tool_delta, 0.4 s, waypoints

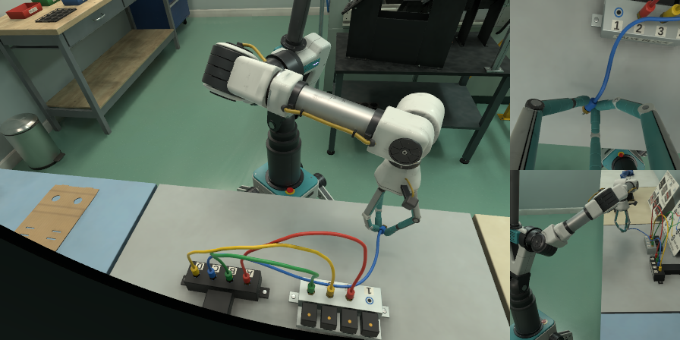R 239 630 421, -4 100 -8, -82 1 57, 7, tips 0 -16 199, 3 6 196, -7 5 197. Base. Camera 712, -6 70 71, 100 8 0

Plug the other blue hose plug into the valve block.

R563496481510569474529t501536484i476472482m522477485 B500500500
